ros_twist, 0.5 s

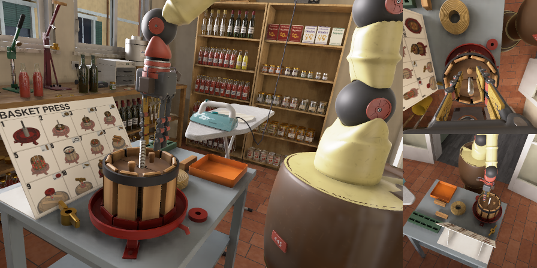R 516 -193 232, 0 0 -100, -68 73 0, 36. Base. Camera 644 466 460, -36 -89 -29, -93 34 11

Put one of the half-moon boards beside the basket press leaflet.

twist: {linear: {x: 0.000, y: -0.001, z: -0.071}, angular: {x: 0.00, y: 0.00, z: 0.00}}
gripper: {position: 0.036}
cmd_vel: {linear: {x: 0.000, y: 0.000}, angular: {z: 0.000}}
